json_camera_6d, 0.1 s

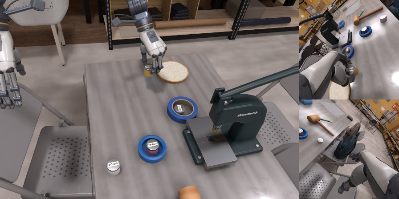R -333 -34 562, -7 68 73, 24 72 -65, 96, tips 15 -12 123, 21 106 124, 4 106 125, -13 107 122, -28 104 102. L 0 -120 828, -7 68 73, -63 -59 50, 30, tips 15 -23 124, 23 -70 125, 6 -68 125, -10 -42 56, -22 -42 51. Camera 628, 7 -68 -73
{"right": {"position": [-0.333, -0.034, 0.562], "rotation": [0.968, -0.133, 0.212, 0.242, 0.721, -0.650], "gripper": 0.096, "thumb": [0.015, -0.012, 0.123], "index": [0.021, 0.106, 0.124], "middle": [0.004, 0.106, 0.125], "ring": [-0.013, 0.107, 0.122], "little": [-0.028, 0.104, 0.102]}, "left": {"position": [0.000, -0.120, 0.828], "rotation": [-0.774, 0.421, -0.472, -0.629, -0.595, 0.501], "gripper": 0.030, "thumb": [0.015, -0.023, 0.124], "index": [0.023, -0.070, 0.125], "middle": [0.006, -0.068, 0.125], "ring": [-0.010, -0.042, 0.056], "little": [-0.022, -0.042, 0.051]}}

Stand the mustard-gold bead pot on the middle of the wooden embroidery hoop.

{"right": {"position": [-0.333, -0.034, 0.562], "rotation": [0.968, -0.132, 0.213, 0.241, 0.721, -0.650], "gripper": 0.096, "thumb": [0.015, -0.012, 0.123], "index": [0.021, 0.106, 0.124], "middle": [0.004, 0.106, 0.125], "ring": [-0.013, 0.107, 0.122], "little": [-0.028, 0.104, 0.102]}, "left": {"position": [0.041, -0.146, 0.857], "rotation": [-0.771, 0.427, -0.472, -0.633, -0.593, 0.498], "gripper": 0.015, "thumb": [0.016, -0.040, 0.121], "index": [0.023, -0.062, 0.123], "middle": [0.006, -0.059, 0.123], "ring": [-0.010, -0.043, 0.056], "little": [-0.021, -0.041, 0.052]}}
